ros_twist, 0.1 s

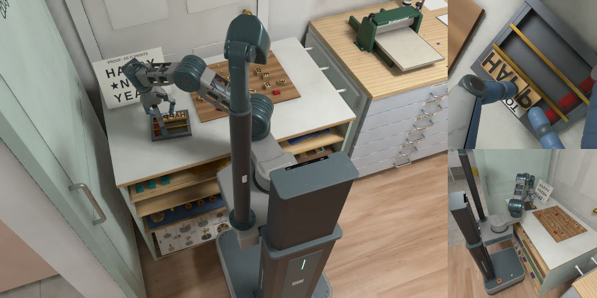R 536 310 53, -4 -29 -95, 15 94 -30, 30, tips 0 -24 158, 122 0 140, 0 24 158, -121 0 140. Base. Camera -623 350 1206, 60 -15 -78, -30 -95 -5

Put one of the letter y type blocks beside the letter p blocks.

twist: {linear: {x: 0.010, y: -0.192, z: 0.067}, angular: {x: 0.39, y: -0.25, z: -0.84}}
gripper: {position: 0.030}
thumb: {thumb_x: 0.000, thumb_y: 0.000, thumb_z: 0.000}
index: {index_x: 0.000, index_y: 0.000, index_z: 0.000}
middle: {middle_x: 0.000, middle_y: 0.000, middle_z: 0.000}
ring: {ring_x: 0.000, ring_y: 0.000, ring_z: 0.000}
cmd_vel: {linear: {x: 0.000, y: 0.000}, angular: {z: 0.00}}
